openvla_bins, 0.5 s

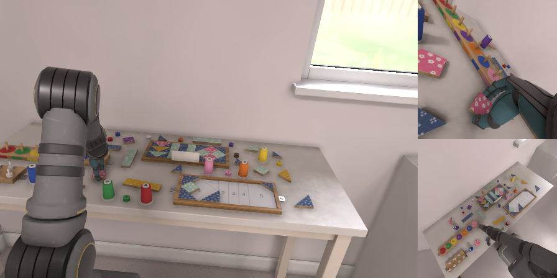R -361 111 940, -6 89 46, -22 -46 86, 39, tips 13 12 105, 20 64 105, 6 64 105. Base. Camera 567, 7 -89 -46

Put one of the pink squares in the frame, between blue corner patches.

159 85 99 122 147 139 77 128 128 128 128 128 128 128 128 128 128 128 128
